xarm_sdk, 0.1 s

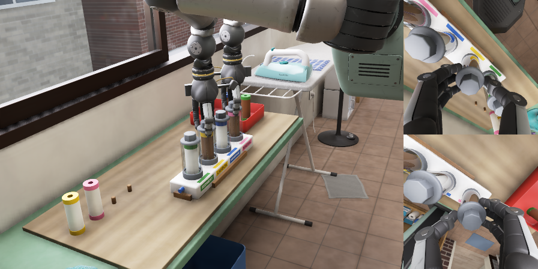R 487 -134 984, 0 0 -100, 60 -80 0, 48, tips 0 -32 144, 23 24 146, 0 34 147, -23 25 146. L 489 46 985, 0 -1 -100, -61 80 -1, 48, tips 0 32 144, 23 -24 146, 0 -34 147, -23 -24 146. Base. Camera -44 979 1424, 47 -79 -39, -87 -49 -6
right.set_servo_cartesian([486.7, -134.0, 983.7, -179.9, -0.3, 36.8])
right.set_gripper_position(321)
right.move_thumb(0.0, -31.6, 144.0)
right.move_index(23.0, 23.8, 145.6)
right.move_middle(0.0, 33.7, 146.6)
right.move_ring(-23.0, 24.8, 145.8)
left.set_servo_cartesian([488.8, 45.8, 985.0, -179.7, -0.2, -142.7])
left.set_gripper_position(322)
left.move_thumb(0.0, 31.9, 144.0)
left.move_index(23.0, -24.3, 145.7)
left.move_middle(0.0, -33.6, 146.6)
left.move_ring(-23.0, -24.3, 145.6)
base.move(0.0, 0.0, 0.0)

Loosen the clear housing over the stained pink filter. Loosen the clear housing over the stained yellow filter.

right.set_servo_cartesian([486.8, -134.3, 983.8, -179.9, -0.3, 37.0])
right.set_gripper_position(221)
right.move_thumb(0.0, -13.6, 138.5)
right.move_index(23.0, 15.8, 143.6)
right.move_middle(0.0, 19.7, 143.6)
right.move_ring(-23.0, 15.8, 143.8)
left.set_servo_cartesian([488.3, 46.8, 985.2, -179.8, -0.2, -142.6])
left.set_gripper_position(221)
left.move_thumb(0.0, 13.9, 138.5)
left.move_index(23.0, -15.3, 143.2)
left.move_middle(0.0, -20.1, 143.6)
left.move_ring(-23.0, -16.2, 143.1)
base.move(0.0, -0.1, 0.0)
